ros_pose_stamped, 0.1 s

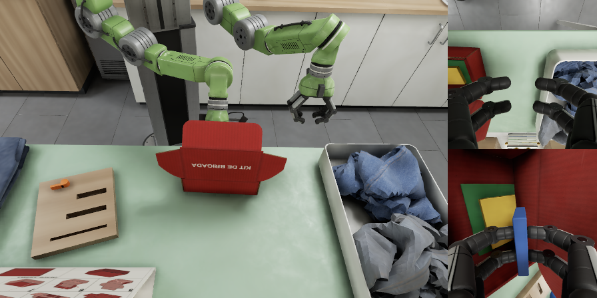R 563 18 906, 58 -23 -78, 72 -29 62, 10, tips 19 -14 130, 18 12 130, -18 13 130, -18 -13 131. L 575 311 989, 22 -8 -97, 35 94 0, 30, tips 18 23 131, 18 -23 130, -18 -23 130, -18 23 131. Base. Camera 1046 -144 1590, -58 23 -78, 33 94 3
right_pose: {position: {x: 0.5627, y: 0.0185, z: 0.9060}, orientation: {x: 0.782, y: 0.528, z: 0.184, w: 0.274}}
right_gripper: {position: 0.0101}
right_thumb: {thumb_x: 0.0189, thumb_y: -0.0144, thumb_z: 0.1298}
right_index: {index_x: 0.0184, index_y: 0.0117, index_z: 0.1302}
right_middle: {middle_x: -0.0184, middle_y: 0.0128, middle_z: 0.1302}
right_ring: {ring_x: -0.0184, ring_y: -0.0130, ring_z: 0.1308}
left_pose: {position: {x: 0.5748, y: 0.3110, z: 0.9895}, orientation: {x: 0.177, y: 0.977, z: -0.021, w: 0.119}}
left_gripper: {position: 0.0297}
left_thumb: {thumb_x: 0.0183, thumb_y: 0.0232, thumb_z: 0.1307}
left_index: {index_x: 0.0184, index_y: -0.0225, index_z: 0.1304}
left_middle: {middle_x: -0.0184, middle_y: -0.0227, middle_z: 0.1303}
left_ring: {ring_x: -0.0184, ring_y: 0.0229, ring_z: 0.1306}
base: {forward: 0.0000, left: 0.0000, turn_left: 0.000}

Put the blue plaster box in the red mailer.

right_pose: {position: {x: 0.5788, y: 0.0160, z: 0.8674}, orientation: {x: 0.779, y: 0.526, z: 0.192, w: 0.282}}
right_gripper: {position: 0.0000}
right_thumb: {thumb_x: 0.0188, thumb_y: -0.0100, thumb_z: 0.1272}
right_index: {index_x: 0.0184, index_y: 0.0030, index_z: 0.1255}
right_middle: {middle_x: -0.0184, middle_y: 0.0033, middle_z: 0.1251}
right_ring: {ring_x: -0.0184, ring_y: -0.0020, ring_z: 0.1249}
left_pose: {position: {x: 0.5751, y: 0.3114, z: 0.9886}, orientation: {x: 0.177, y: 0.977, z: -0.021, w: 0.118}}
left_gripper: {position: 0.0299}
left_thumb: {thumb_x: 0.0183, thumb_y: 0.0227, thumb_z: 0.1307}
left_index: {index_x: 0.0184, index_y: -0.0227, index_z: 0.1302}
left_middle: {middle_x: -0.0184, middle_y: -0.0226, middle_z: 0.1303}
left_ring: {ring_x: -0.0184, ring_y: 0.0221, ring_z: 0.1305}
base: {forward: 0.0001, left: 0.0000, turn_left: 0.000}
